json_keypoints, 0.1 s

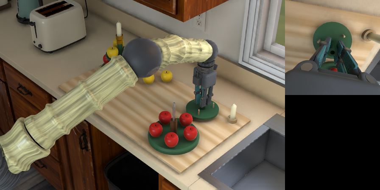R 904 -471 985, 0 0 -100, -38 -93 0, 20. Camera -479 -1105 2112, 67 45 -59, 55 -84 -2
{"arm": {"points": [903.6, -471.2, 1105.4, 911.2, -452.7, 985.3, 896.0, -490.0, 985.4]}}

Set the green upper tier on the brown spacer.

{"arm": {"points": [888.2, -467.4, 1145.6, 891.7, -458.1, 1025.6, 884.6, -476.8, 1025.6]}}
